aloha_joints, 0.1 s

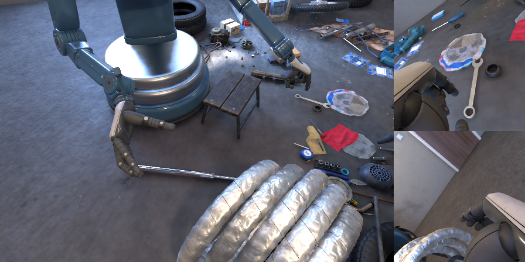R joints 4 12 -32 99 -33 -29 142, 753 1 427, 64 75 -15, 72 -66 -22, 136, tips 21 -15 175, 30 148 177, 6 149 178, -18 150 173, -40 147 146. L joints -33 20 31 78 -1 -37 73, 187 792 63, 9 -2 -100, -10 -100 2, 35, tips 25 -43 154, 22 -137 179, 9 -62 104, -14 -57 93, -30 -55 83. Torso joints 22. Camera 1190 78 1002, -64 8 -77, 15 99 -3
[-0.578, 0.353, 0.540, 1.354, -0.012, -0.654, 1.281, 0.26, 0.025, -0.043, 0.154, 0.022, -0.137, 0.179, 0.009, -0.062, 0.104, -0.014, -0.057, 0.093, -0.030, -0.055, 0.083, 0.075, 0.209, -0.561, 1.725, -0.580, -0.512, 2.483, 1.00, 0.021, -0.015, 0.175, 0.030, 0.148, 0.177, 0.006, 0.149, 0.178, -0.018, 0.150, 0.173, -0.040, 0.147, 0.146, 0.022]

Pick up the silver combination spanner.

[-0.468, 0.271, 0.637, 1.304, -0.185, -0.676, 1.434, 0.26, 0.024, -0.041, 0.155, 0.022, -0.133, 0.178, 0.009, -0.062, 0.105, -0.014, -0.057, 0.094, -0.029, -0.055, 0.085, 0.074, 0.209, -0.561, 1.724, -0.581, -0.510, 2.484, 1.00, 0.021, -0.015, 0.175, 0.030, 0.148, 0.177, 0.006, 0.149, 0.178, -0.018, 0.150, 0.173, -0.040, 0.147, 0.146, 0.023]
